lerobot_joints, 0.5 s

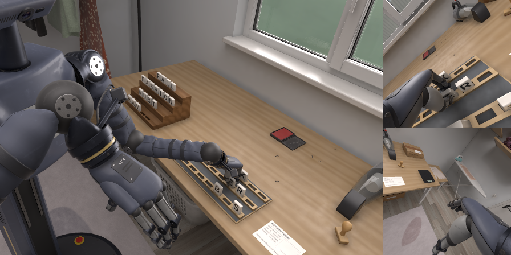R joints 102 50 -68 112 76 -98 58, 513 -203 1225, 0 0 -100, 100 0 0, 96, tips 15 -12 123, 21 106 124, 4 106 125, -13 107 122, -28 104 102. L joints 19 12 -2 86 -23 -82 57, 577 382 804, 4 7 -100, -53 -84 -8, 7, tips 15 -35 124, 24 -57 126, 6 -58 125, -10 -40 62, -21 -39 56. Torso joints 720. Base. Camera 680 -490 1646, -26 78 -58, 93 36 8
{"right_j1.pos": 102.0, "right_j2.pos": 50.5, "right_j3.pos": -67.6, "right_j4.pos": 112.3, "right_j5.pos": 76.5, "right_j6.pos": -98.2, "right_j7.pos": 57.8, "right_grip.pos": 100, "right_thumb_x.pos": 14.9, "right_thumb_y.pos": -12.0, "right_thumb_z.pos": 123.1, "right_index_x.pos": 21.1, "right_index_y.pos": 105.6, "right_index_z.pos": 124.2, "right_middle_x.pos": 3.9, "right_middle_y.pos": 106.3, "right_middle_z.pos": 125.3, "right_ring_x.pos": -12.6, "right_ring_y.pos": 106.7, "right_ring_z.pos": 121.6, "right_little_x.pos": -28.2, "right_little_y.pos": 104.4, "right_little_z.pos": 102.2, "left_j1.pos": 19.3, "left_j2.pos": 11.6, "left_j3.pos": -2.1, "left_j4.pos": 86.4, "left_j5.pos": -23.1, "left_j6.pos": -82.4, "left_j7.pos": 56.6, "left_grip.pos": 7, "left_thumb_x.pos": 14.9, "left_thumb_y.pos": -35.3, "left_thumb_z.pos": 124.4, "left_index_x.pos": 24.0, "left_index_y.pos": -57.3, "left_index_z.pos": 125.7, "left_middle_x.pos": 6.2, "left_middle_y.pos": -57.8, "left_middle_z.pos": 125.1, "left_ring_x.pos": -9.5, "left_ring_y.pos": -39.9, "left_ring_z.pos": 62.1, "left_little_x.pos": -20.8, "left_little_y.pos": -39.2, "left_little_z.pos": 56.4, "t1.pos": 720.2, "forward.pos": 0.0, "left.pos": 0.0, "turn_left.pos": 0.0}

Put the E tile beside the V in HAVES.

{"right_j1.pos": 102.0, "right_j2.pos": 50.5, "right_j3.pos": -67.6, "right_j4.pos": 112.3, "right_j5.pos": 76.5, "right_j6.pos": -98.2, "right_j7.pos": 57.8, "right_grip.pos": 100, "right_thumb_x.pos": 14.9, "right_thumb_y.pos": -12.0, "right_thumb_z.pos": 123.1, "right_index_x.pos": 21.1, "right_index_y.pos": 105.6, "right_index_z.pos": 124.3, "right_middle_x.pos": 3.9, "right_middle_y.pos": 106.3, "right_middle_z.pos": 125.3, "right_ring_x.pos": -12.6, "right_ring_y.pos": 106.7, "right_ring_z.pos": 121.6, "right_little_x.pos": -28.2, "right_little_y.pos": 104.3, "right_little_z.pos": 102.2, "left_j1.pos": 20.5, "left_j2.pos": 11.8, "left_j3.pos": -1.6, "left_j4.pos": 90.1, "left_j5.pos": -22.7, "left_j6.pos": -86.6, "left_j7.pos": 54.1, "left_grip.pos": 0, "left_thumb_x.pos": 16.1, "left_thumb_y.pos": -49.9, "left_thumb_z.pos": 119.5, "left_index_x.pos": 22.5, "left_index_y.pos": -48.5, "left_index_z.pos": 122.8, "left_middle_x.pos": 6.0, "left_middle_y.pos": -50.7, "left_middle_z.pos": 122.3, "left_ring_x.pos": -9.4, "left_ring_y.pos": -39.8, "left_ring_z.pos": 57.7, "left_little_x.pos": -20.5, "left_little_y.pos": -39.3, "left_little_z.pos": 53.0, "t1.pos": 720.2, "forward.pos": -0.1, "left.pos": 0.2, "turn_left.pos": 0.0}
